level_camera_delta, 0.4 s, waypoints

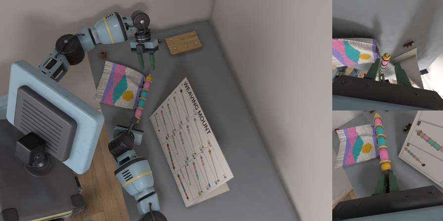R -90 1391 590, 18 71 68, 97 -1 -25, 10. L -38 1325 847, 15 79 -60, 89 -37 -26, 41. Base. Camera 1440, 3 90 43, 100 -3 0

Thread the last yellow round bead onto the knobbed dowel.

R509499497501503500490 L515500494500503500500 B497494514
